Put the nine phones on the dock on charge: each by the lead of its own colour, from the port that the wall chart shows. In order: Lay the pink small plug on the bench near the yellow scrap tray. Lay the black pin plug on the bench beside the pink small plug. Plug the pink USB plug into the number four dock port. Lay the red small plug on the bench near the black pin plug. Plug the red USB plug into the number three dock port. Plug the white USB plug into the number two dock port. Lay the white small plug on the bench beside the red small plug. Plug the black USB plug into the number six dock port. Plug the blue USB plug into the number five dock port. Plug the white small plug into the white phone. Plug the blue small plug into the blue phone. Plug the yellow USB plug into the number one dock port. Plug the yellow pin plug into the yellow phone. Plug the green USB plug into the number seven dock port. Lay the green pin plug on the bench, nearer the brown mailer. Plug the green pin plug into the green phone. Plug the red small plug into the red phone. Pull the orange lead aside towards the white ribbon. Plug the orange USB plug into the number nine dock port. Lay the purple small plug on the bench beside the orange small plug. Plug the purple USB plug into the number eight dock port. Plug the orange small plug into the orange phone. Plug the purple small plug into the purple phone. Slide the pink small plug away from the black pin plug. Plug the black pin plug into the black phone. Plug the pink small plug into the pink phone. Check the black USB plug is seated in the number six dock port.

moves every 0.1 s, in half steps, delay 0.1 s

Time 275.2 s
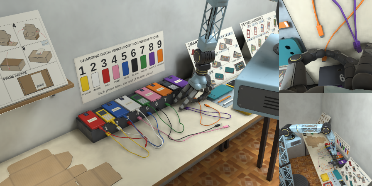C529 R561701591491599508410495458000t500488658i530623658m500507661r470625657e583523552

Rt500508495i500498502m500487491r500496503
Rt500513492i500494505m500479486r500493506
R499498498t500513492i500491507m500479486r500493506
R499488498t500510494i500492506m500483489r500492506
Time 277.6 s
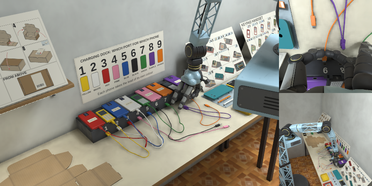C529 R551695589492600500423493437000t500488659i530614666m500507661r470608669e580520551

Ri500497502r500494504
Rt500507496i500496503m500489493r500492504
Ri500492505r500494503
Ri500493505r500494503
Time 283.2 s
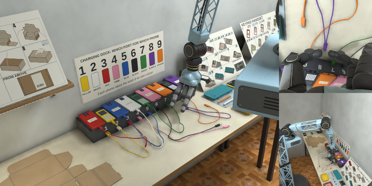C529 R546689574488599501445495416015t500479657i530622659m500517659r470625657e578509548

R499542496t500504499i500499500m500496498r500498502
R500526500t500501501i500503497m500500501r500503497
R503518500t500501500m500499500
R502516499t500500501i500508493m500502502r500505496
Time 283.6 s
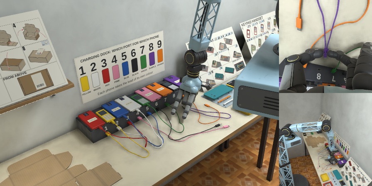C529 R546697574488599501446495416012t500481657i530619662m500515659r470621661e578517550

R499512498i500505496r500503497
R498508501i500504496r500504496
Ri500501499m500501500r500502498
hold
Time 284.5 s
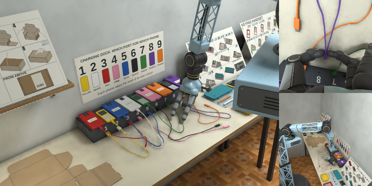C529 R546699574488599501446495416008t500483658i530625657m500514660r470625657e577520550

Rt500504500m500495500
Rt500504500m500495500
Rt500504500m500495500
Rt500504500m500495500
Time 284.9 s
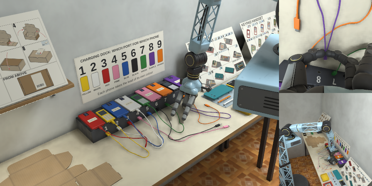C529 R546699574488599501446495416000t500488658i530625657m500509661r470625657e577519550

Rt500502498i500499501m500496497r500499501
R500498500t500508495i500496504m500487492r500494505
R500492500t500513491i500493506m500480486r500493506
R500486500t500514490i500491507m500477484r500493506
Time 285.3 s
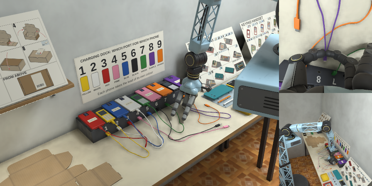C529 R546699574488599501446495416000t500489659i530623659m500508661r470622659e577519550

R500476500i500490507r500492506
R499470498t500512492i500494504m500481487r500492506
R499476498t500509494m500484490r500492506
R500484500t500507496i500505497m500488493r500492505
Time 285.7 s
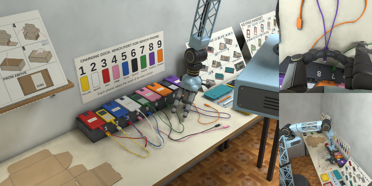C529 R546693574488599502446495416000t500489658i530606671m500508661r470613667e578515550

Rt500505497i500508494m500491495r500496502
Rt500503498i500510493m500493497r500501499
Ri500510493r500505497
Rt500504497i500509493m500493496r500506496
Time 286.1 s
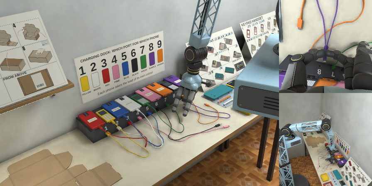C529 R546692574488599502446495416000t500489659i530612667m500508661r470610668e578513549

Ri500506495
Rr500503498
R503500500t500505497i500499501m500492496
R517498507498512501500i500497502m500492495
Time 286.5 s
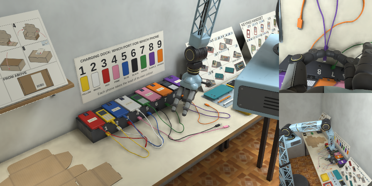C529 R546692574488599501446495416000t500489659i530618663m500508661r470614666e578513549

R535496514495528503500t500506496m500491494r500499501
R552496525493540505500m500490494r500498501
R561502528492546506500t500507496i500497502
R555518525493544507500i500496503m500489493r500498501
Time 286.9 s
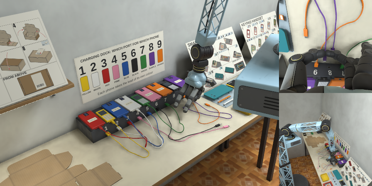C529 R556692578486599501426490434000t500489659i530614665m500508661r470612667e591514551

R542532517496534505500t500508495i500495503m500488492r500497502
R524534510500518503500m500487492r500497502
R507530503i500497502r500496502
R502520499500500500500t500509494i500498502m500486491r500497502
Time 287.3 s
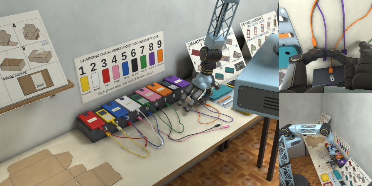C529 R562698581483599501416486447000t500489659i530609668m500508661r470610668e598520553

R500512500i500497502m500485490r500497502
R500506500t500510494i500496502r500497502
Rt500510493i500498501m500484489r500497502
Rt500511493i500498501m500483489r500497502
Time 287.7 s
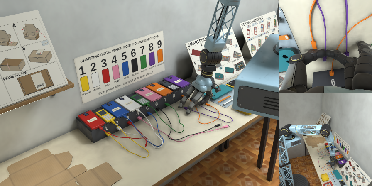C529 R562701581483599501416486447000t500489659i530605671m500508661r470606670e598523553

Ri500497501r500497502
Ri500496502m500482488r500497502
Rt500512492r500497501
Rt500508494i500504498m500487491r500503498
Rt500500497i500513492m500498496r500515491
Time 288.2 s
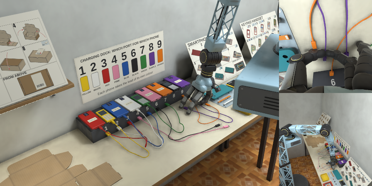C529 R562701581483599501416486447000t500489659i530602673m500508661r470602673e598523553

Rt500493500i500516489m500507499r500519487
Rt500492500i500516489m500509499r500515489
Ri500511492m500509501r500509492
Ri500507494m500505501r500509492
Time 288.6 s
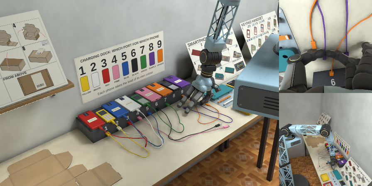C529 R562701581483599501416486447005t500485658i530618663m500512659r470617664e598523553

Rr500505496
Rm500500501r500504496
Ri500505496m500499500r500502498
R500498500i500505496
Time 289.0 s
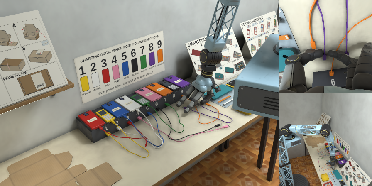C529 R562700581483599501416486447013t500481658i530620661m500517661r470624658e598523553

R500494500
R500488500i500502498
R500456500e496454491
R497416500
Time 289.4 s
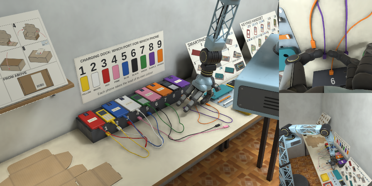C529 R562699581483599501416486447012t500481658i530625657m500516660r470625657e598521553

R490388497500496500500
R480386489500490497500
R449430473504476492500e440430471
R415484457507462490500e397474480
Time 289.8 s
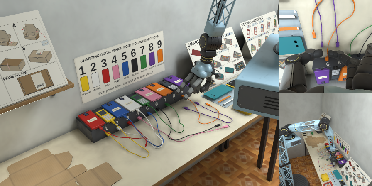C529 R560678580484599502418487444012t500481658i530625657m500516660r470625657e596501548

R419524459506468491500e398510491
R451540476504484495500
R482538488500494497500
R491522494
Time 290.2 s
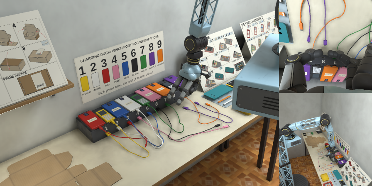C529 R546680573489599503431495428012t500481658i530625657m500516660r470625657e578501545

R494508495
hold
hold
R501500502
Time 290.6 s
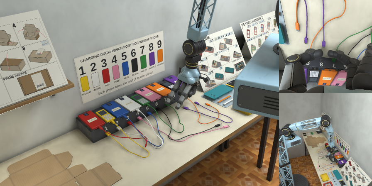C529 R545683572489599503431495427012t500481658i530625657m500516660r470625657e575504546

hold
hold
R509528496501498502500
R517558493
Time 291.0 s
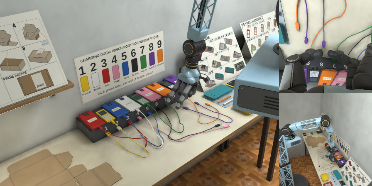C529 R545683572489599503432495427012t500481658i530625657m500516660r470625657e575504546

R514574495
R506572498
R500554497
R499530498
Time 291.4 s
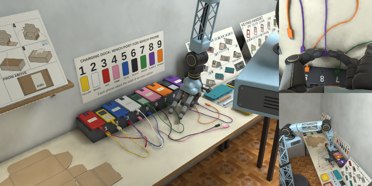C529 R547700571489599503432494427012t500481658i530625657m500516660r470625657e574519550

R500514500
R500508500
hold
Rt500500501
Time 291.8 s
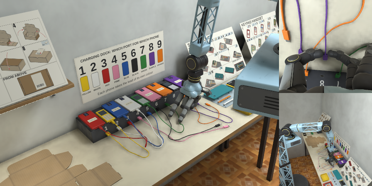C529 R547701571489599503432495427012t500481657i530625657m500516660r470625657e574520550

Rm500501500
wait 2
Rt500502501m500496500
Rt500504501m500495500
Rm500495500
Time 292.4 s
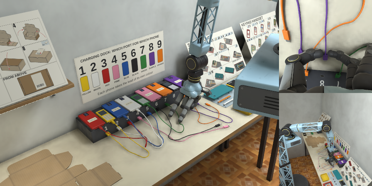C529 R547701571489599504432495427008t500483657i530625657m500514660r470625657e573520550

Rt500504501m500495500
Rt500503501m500495500
Rt500503501m500495500
Rt500503500m500495500
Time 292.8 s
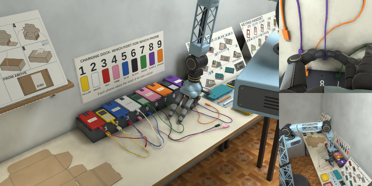C529 R547701571489599504432495427000t500487657i530625657m500509660r470625657e573520550

Rt500504500m500495500
R500506497t500502499i500497502m500495497r500498502
Rt500503499i500495504m500494497r500495504
R500500497i500494505r500495504
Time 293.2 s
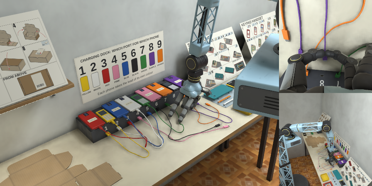C529 R547701571489599504432495427000t500487657i530622659m500507660r470623658e573520550

R500488497t500503499i500495504m500493497r500495504
R502474499t500504498i500495504m500493496r500495504
R500458500t500505497i500494505m500492495r500493505
R500460500i500493505m500491495r500492506
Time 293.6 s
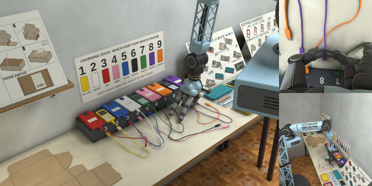C529 R547696571489599504432495427000t500487658i530616664m500507661r470616664e574515549

R500474500t500506497i500492505m500490494r500492505
R500488500i500492505r500492505
Rt500507496i500492505m500489493r500492505
Rt500506497i500492505m500491494r500492505
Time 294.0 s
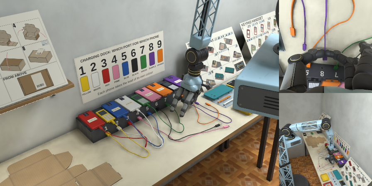C529 R547693571489599503432495427000t500487658i530608669m500507661r470607670e575512548

Rt500505497i500492504m500491495r500492504
Rt500506497m500490494
Ri500496502
Ri500497502m500489493r500498501
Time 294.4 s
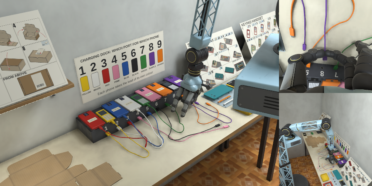C529 R547693571489599503432495427000t500488658i530599674m500507661r470598674e575512548

R500486500t500506496i500497502r500497501
R500460500t500505497i500498501m500492495r500498501
R498432501500502500500t500504498i500504498m500494496r500504498
R495408503500504497500i500506497m500493496r500507497
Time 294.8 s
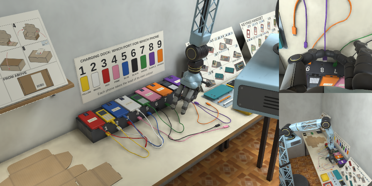C529 R547684571489599504432495427000t500488658i530597675m500507661r470597675e577505546

R487430506501510494500i500507496m500494496r500507497
R476498515501518492500t500503498i500508496r500508496
R470560524500520490500i500508495r500508495
R471586525i500508495r500507495
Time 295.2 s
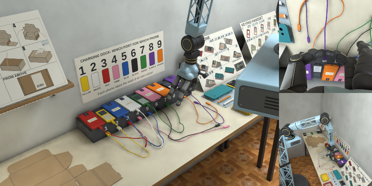C529 R543682574494600505424499435000t500487658i530607670m500507661r470607670e566502543

R477578523i500506496r500506496
R485554520i500505496r500505497
R487532516i500504497r500504497
R491518511
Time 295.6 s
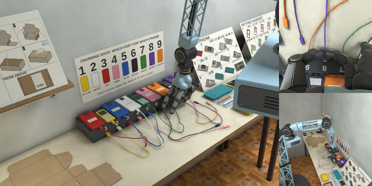C529 R539694579495600505423500436000t500487658i530613666m500507661r470613666e563514546

R495508506r500501499
R500504503i500499501r500499501
R498502501i500498502r500498502
hold
